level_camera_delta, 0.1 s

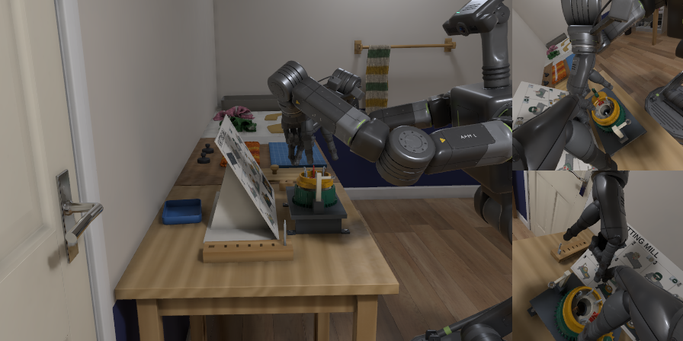R 153 317 1266, 4 99 -10, -94 0 -33, 96, tips 15 -12 123, 24 105 124, 6 106 125, -10 40 66, -22 39 60. L 129 286 1180, 18 98 -6, -10 -4 -99, 70, tips 15 11 123, 15 -105 124, 6 -43 74, -10 -41 65, -22 -39 59. Base. Camera 498, -1 26 96, 100 2 0

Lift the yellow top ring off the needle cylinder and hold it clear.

R500500500t500500500i499500500m500500500r500499500l501500500 L498493502493507513502t500501499i500499500m500500500r500501501l500500500
